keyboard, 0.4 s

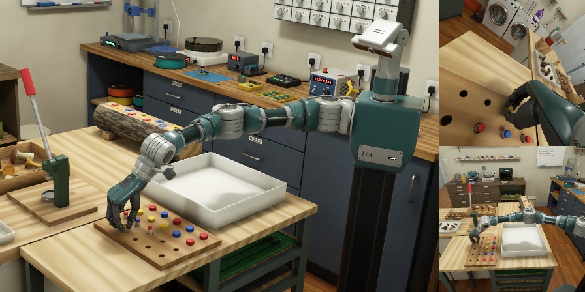R -208 766 1436, 0 100 2, -84 1 -54, 6, tips 15 35 124, 24 57 125, 6 57 126, -10 40 66, -22 39 60. Base. Camera 800, 2 34 94, 100 -6 0

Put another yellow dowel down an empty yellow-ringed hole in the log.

> d1 r4 x6 thumb 1 7 -3 index -1 -4 -1 middle 0 -4 -2 ring 0 0 -4 little 1 1 -4
